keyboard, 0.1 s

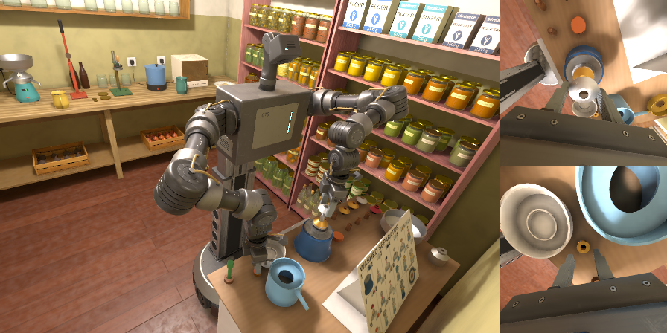R 103 771 560, 10 99 2, 19 0 -98, 35. L 339 607 697, 0 100 0, 7 0 -100, 53. Base. Camera 1685, 6 55 83, 99 -11 0

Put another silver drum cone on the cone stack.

L> f4 x2
